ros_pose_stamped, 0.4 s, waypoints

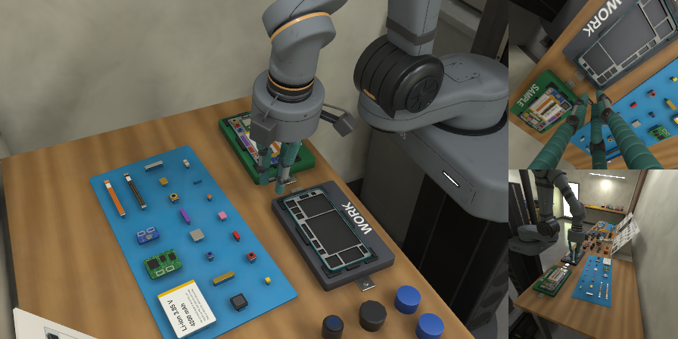R 406 -31 60, 1 -14 -99, -2 99 -14, 20. Base. Camera 698 519 648, -31 -67 -67, -91 42 0
pose: {position: {x: 0.4062, y: -0.0310, z: 0.0599}, orientation: {x: -0.010, y: 0.997, z: -0.070, w: 0.004}}
gripper: {position: 0.0197}
base: {forward: 0.0000, left: 0.0000, turn_left: 0.000}

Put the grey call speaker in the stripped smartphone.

pose: {position: {x: 0.3847, y: -0.0139, z: 0.0560}, orientation: {x: -0.008, y: 0.998, z: -0.068, w: -0.002}}
gripper: {position: 0.0175}
